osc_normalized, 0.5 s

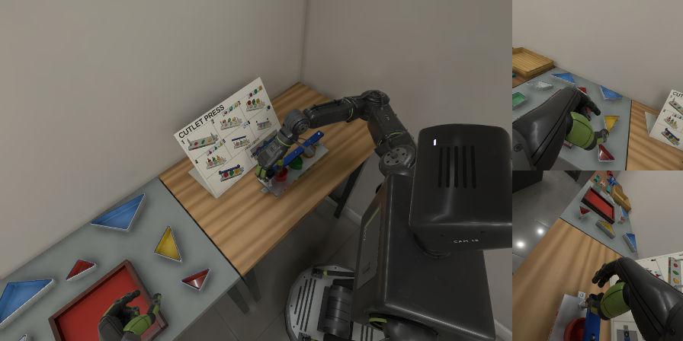R 411 -241 116, 2 0 -100, 66 75 1, 30, tips 19 26 124, 24 70 125, 6 71 125, -10 40 66, -21 39 59. L 525 256 321, 14 -75 -64, -98 -18 0, 18, tips 15 -24 124, 15 -70 126, 7 -44 74, -10 -40 66, -21 -39 59. Base. Camera 245 258 886, 24 -53 -81, -94 -32 -6

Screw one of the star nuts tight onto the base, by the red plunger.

[-0.017, -0.016, 0.001, -0.001, 0.002, 0.007, 0.33, -0.022, -0.024, 0.001, 0.000, 0.000, 0.000, 0.000, 0.000, 0.000, 0.000, 0.000, 0.000, 0.000, 0.000, 0.000, -0.003, -0.007, 0.003, 0.000, 0.000, 0.000, 0.64, 0.000, 0.000, 0.000, 0.000, 0.000, 0.000, 0.000, 0.000, 0.000, 0.000, 0.000, 0.000, 0.000, 0.000, 0.000, 0.001, 0.001, -0.001]
